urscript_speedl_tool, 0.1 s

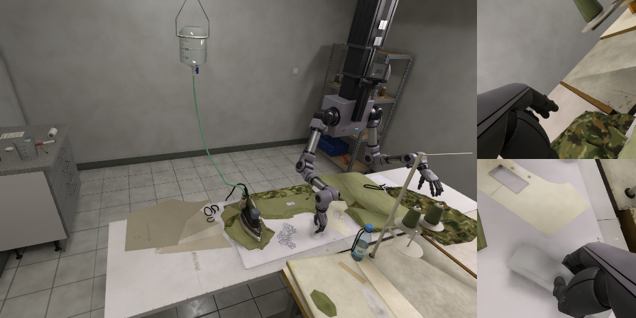R 522 1073 1156, -47 85 26, 78 53 -33, 0, tips 21 67 109, 23 79 125, 5 79 125, -14 80 121, -35 81 110. L 1267 911 1331, 15 95 -26, -14 28 95, 96, tips 15 12 123, 26 -105 124, 5 -106 125, -16 -106 122, -40 -102 103. Base. Camera 1890, 4 50 87, 100 -7 0

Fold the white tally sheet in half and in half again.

speedl(in_tool([0.003, 0.003, -0.004, 0.15, -0.01, 0.02]), a=5) # right
rq_move(255) # right
set_thumb([0.000, 0.000, 0.000]) # right
set_index([0.000, 0.000, 0.000]) # right
set_middle([0.000, 0.000, 0.000]) # right
set_ring([0.000, 0.000, 0.000]) # right
set_little([0.000, 0.000, 0.000]) # right
speedl(in_tool([0.000, 0.000, 0.000, 0.00, 0.00, 0.00]), a=5) # left
rq_move(0) # left
set_thumb([0.000, 0.000, 0.000]) # left
set_index([0.000, 0.000, 0.000]) # left
set_middle([0.000, 0.000, 0.000]) # left
set_ring([0.000, 0.000, 0.000]) # left
set_little([0.000, 0.000, 0.000]) # left
set_base([0.000, 0.000, 0.00])
